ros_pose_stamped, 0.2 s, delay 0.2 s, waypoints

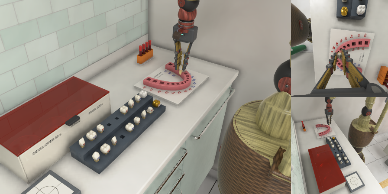R 481 -129 143, 1 2 -100, 100 9 1, 15. Camera 30 828 710, 45 -68 -58, -83 -56 0
pose: {position: {x: 0.4806, y: -0.1293, z: 0.1426}, orientation: {x: -0.673, y: -0.740, z: -0.010, w: 0.002}}
gripper: {position: 0.0154}

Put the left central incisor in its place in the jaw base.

pose: {position: {x: 0.4690, y: -0.1861, z: 0.1021}, orientation: {x: -0.666, y: -0.746, z: -0.002, w: -0.001}}
gripper: {position: 0.0000}
